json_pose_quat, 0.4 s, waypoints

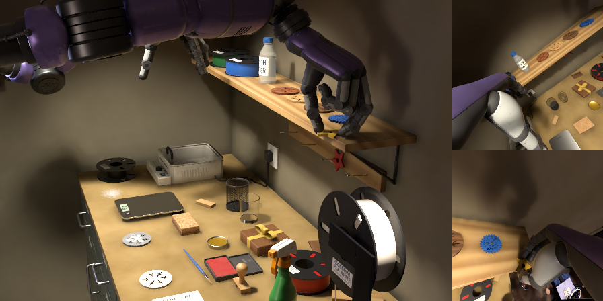R 1081 -374 476, 1 0 -100, 76 -65 1, 38, tips 27 48 218, 42 112 219, 11 112 219, -17 70 116, -37 68 105. L 864 272 500, 0 0 -100, -100 0 0, 168, tips 26 18 216, 37 -182 218, 7 -183 219, -22 -184 213, -49 -181 180. Camera 377 -1530 873, 33 89 -33, 94 -35 0
{"right": {"position": [1.081, -0.374, 0.476], "rotation": [0.003, 0.909, 0.416, 0.004], "gripper": 0.038, "thumb": [0.027, 0.048, 0.218], "index": [0.042, 0.112, 0.219], "middle": [0.011, 0.112, 0.219], "ring": [-0.017, 0.070, 0.116], "little": [-0.037, 0.068, 0.105]}, "left": {"position": [0.864, 0.272, 0.500], "rotation": [0.000, -0.707, 0.707, 0.001], "gripper": 0.168, "thumb": [0.026, 0.018, 0.216], "index": [0.037, -0.182, 0.218], "middle": [0.007, -0.183, 0.219], "ring": [-0.022, -0.184, 0.213], "little": [-0.049, -0.181, 0.180]}}

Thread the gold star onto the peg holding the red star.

{"right": {"position": [1.081, -0.373, 0.474], "rotation": [0.001, 0.909, 0.417, 0.001], "gripper": 0.022, "thumb": [0.026, 0.056, 0.218], "index": [0.042, 0.103, 0.220], "middle": [0.011, 0.103, 0.219]}, "left": {"position": [0.864, 0.272, 0.499]}}
